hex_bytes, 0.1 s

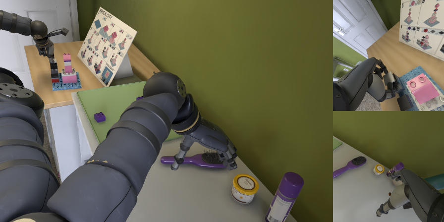R 114 442 465, 0 100 0, 96 0 28, 96, tips 15 -12 123, 21 106 124, 4 106 125, -13 107 122, -28 104 102. L -495 615 1270, 8 100 3, 31 0 -95, 16, tips 17 -25 107, 17 -67 108, 6 -45 63, -10 -43 56, -22 -42 51. Base. Camera 1492, 5 56 83, 100 -9 0

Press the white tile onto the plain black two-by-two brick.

800800800800800800000800800800800800800800800800800800800800800800800800800800800800FD8800800800800800800800800800800800800800800800800800800
